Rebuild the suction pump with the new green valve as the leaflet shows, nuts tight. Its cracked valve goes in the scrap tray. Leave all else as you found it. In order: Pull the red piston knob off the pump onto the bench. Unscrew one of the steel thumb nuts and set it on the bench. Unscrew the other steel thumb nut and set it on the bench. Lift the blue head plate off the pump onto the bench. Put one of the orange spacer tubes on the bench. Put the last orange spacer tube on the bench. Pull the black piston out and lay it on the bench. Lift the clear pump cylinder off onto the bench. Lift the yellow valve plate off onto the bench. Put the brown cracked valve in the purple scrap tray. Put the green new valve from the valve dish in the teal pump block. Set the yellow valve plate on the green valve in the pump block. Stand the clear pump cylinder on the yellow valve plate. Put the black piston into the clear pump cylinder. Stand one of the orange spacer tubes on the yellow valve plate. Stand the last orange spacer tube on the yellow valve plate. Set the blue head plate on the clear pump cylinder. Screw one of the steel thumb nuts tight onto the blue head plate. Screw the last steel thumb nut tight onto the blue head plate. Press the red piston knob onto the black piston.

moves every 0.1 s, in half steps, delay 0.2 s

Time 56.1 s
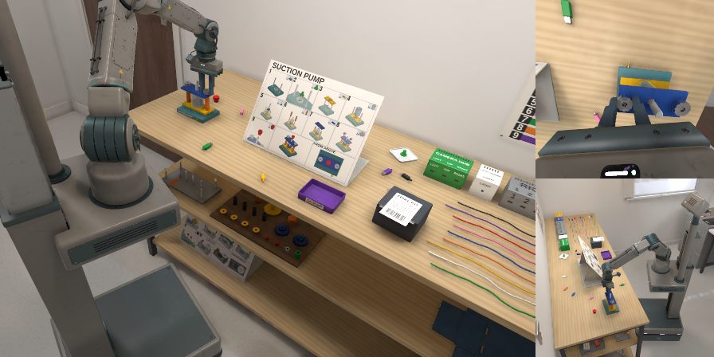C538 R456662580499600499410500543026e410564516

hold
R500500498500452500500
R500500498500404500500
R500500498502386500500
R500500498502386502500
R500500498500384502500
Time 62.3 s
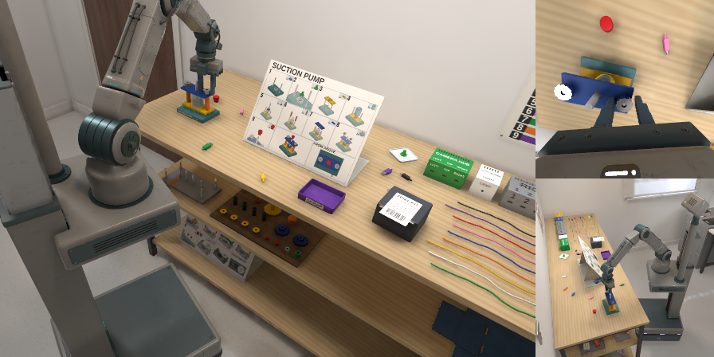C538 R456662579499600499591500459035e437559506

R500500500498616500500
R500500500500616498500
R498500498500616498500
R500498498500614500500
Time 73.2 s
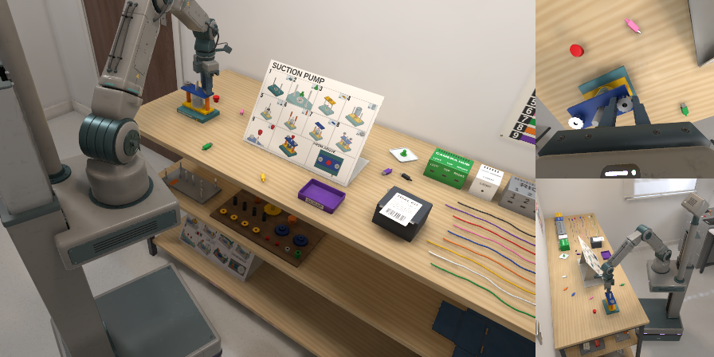C538 R456661579501600499566499425026e433558507

R500502498500384502500
R500502498500384502500
R502502498499384504500
R502502498500384502500
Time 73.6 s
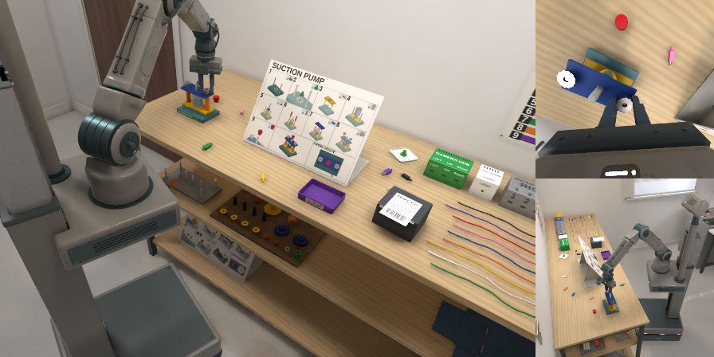C538 R456661579501600499600499501026e439559505

R502502498500386502500
R502502498500386502500
R502502498500384502500
R502502498500384502500
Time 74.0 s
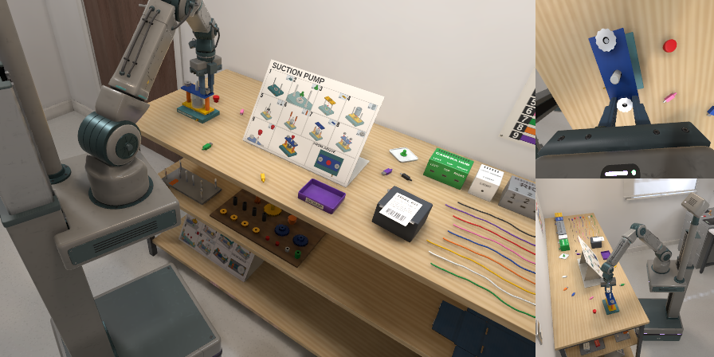C538 R456661579500600499564501577026e447560503

R502502498500384502500
R502502498500384502500e530512493
R502502498500384502500
R502502498500386502500
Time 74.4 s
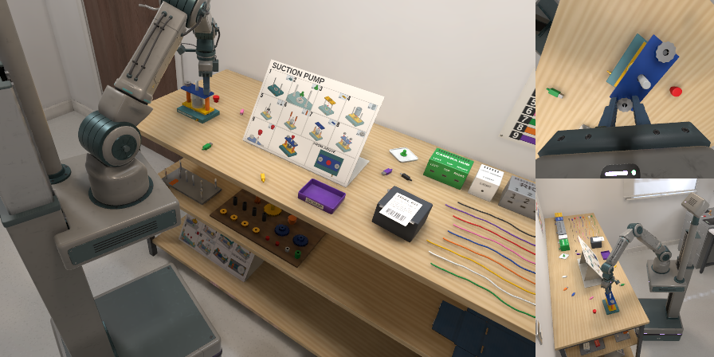C538 R456661579500600499482501598026e454563501

R503502496500386502500
R503504496502392502500
R502504498502432502500
R502504498500476502500
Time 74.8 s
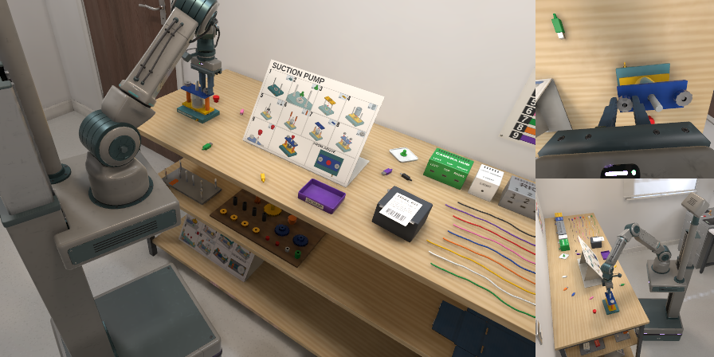C538 R456661579500600499414501551026e461566500

hold
hold
R500500500500500500500
hold
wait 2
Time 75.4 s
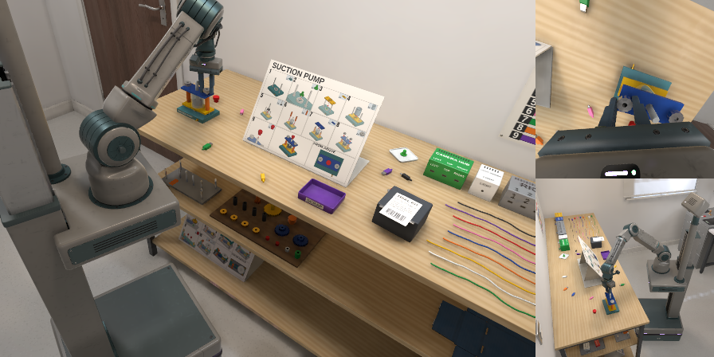C538 R456661579500600499402500522026e463568499

R502500500500500500510
R502500500500500500509
R500500500500504500500
R500502498500542500500
R501502496498586500500
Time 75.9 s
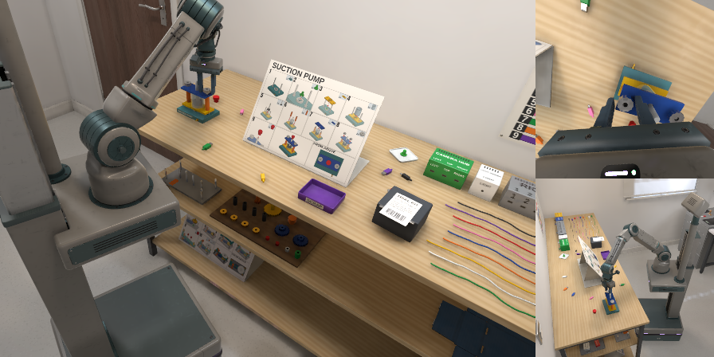C538 R456661580500600499402500521035e463568499

R500500498498610500500
R500498500500614500500
R500500500500616498500
R500500500498616498500
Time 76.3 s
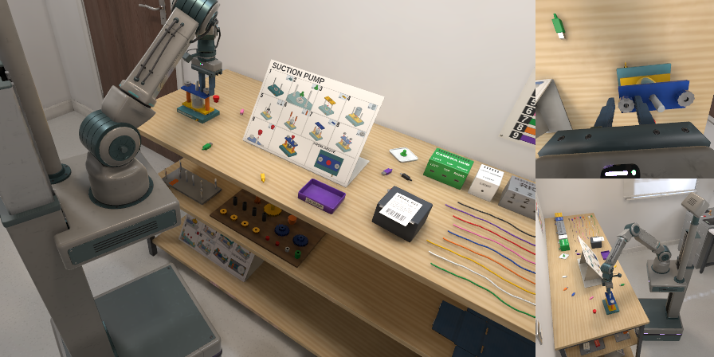C538 R456661579500600499427501568035e459565500

R498500500498616500500
R500498500500616500500
R500498500500614498500
R500498500498614498500
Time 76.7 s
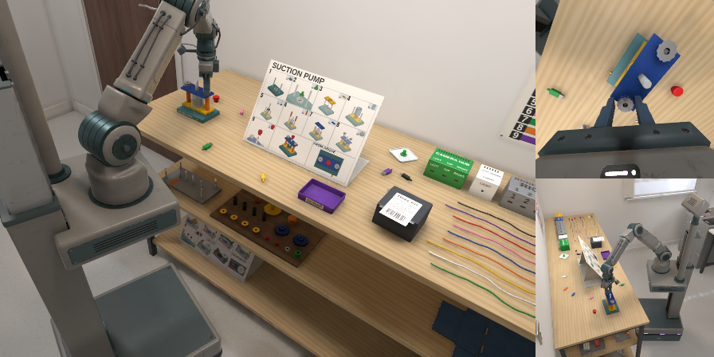C538 R456661579499600499505501600035e452562502

R500500500498616500500
R502500500500616500500
R500500500500616498500
R498500500498614498500
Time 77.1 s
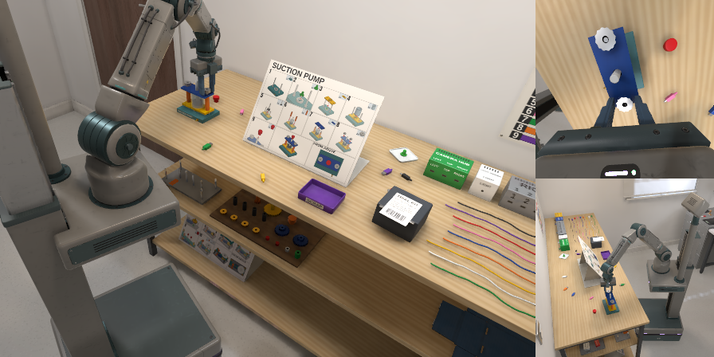C538 R456661579499600499579501561035e444560504

R500500500498614500500
R502498500498616500500
R500498498500616500500
R498500500500616498500
